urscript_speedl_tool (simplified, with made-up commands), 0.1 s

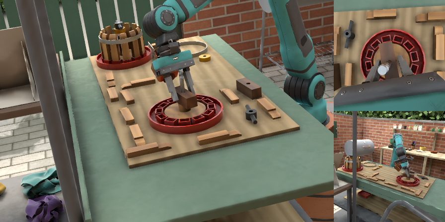R -27 625 1455, 20 90 -39, -89 0 -45, 46. Base. Camera 711, -5 42 91, 99 12 0

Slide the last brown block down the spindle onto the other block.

speedl(in_tool([-0.008, -0.033, -0.123, -0.04, -0.02, 0.03]), a=5)
rq_move(149)
set_base([0.000, 0.000, 0.00])
